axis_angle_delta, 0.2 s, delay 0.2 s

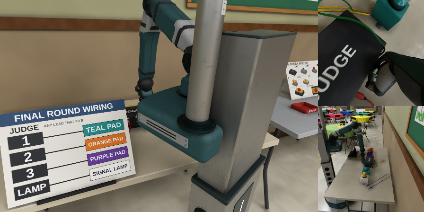R 462 -80 34, 28 53 -80, -40 -70 -60, 0, tips 14 36 106, 18 57 109, 7 45 64. Base. Camera -287 526 583, 64 -65 -41, -70 -71 4

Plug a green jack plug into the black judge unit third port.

position: -0.6 -0.2 1.3; rotation: -0.01 0.00 1.00 0.2; gripper: 1.4; thumb: 0.4 -0.9 0.2; index: -0.1 1.0 -0.2; middle: 0.0 -0.1 0.7
base: 0.0 0.0 0.0
